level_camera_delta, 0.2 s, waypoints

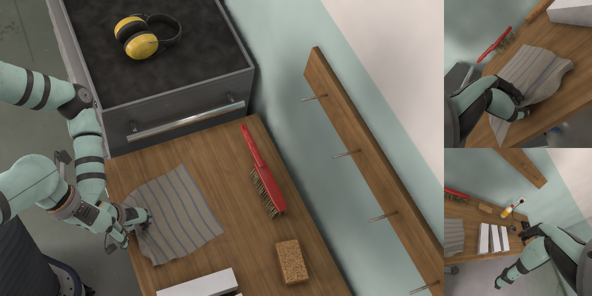R -162 1030 392, 0 100 0, 92 0 -38, 81, tips 13 -10 103, 18 89 104, 3 90 105. L -126 1412 551, 0 100 0, -86 0 -51, 15, tips 13 -25 105, 18 -53 105, 4 -52 105. Camera 2244, 6 87 50, 100 -7 0

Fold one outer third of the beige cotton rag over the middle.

R500500500 L503503502500500501491t499495500i500505500m500503500
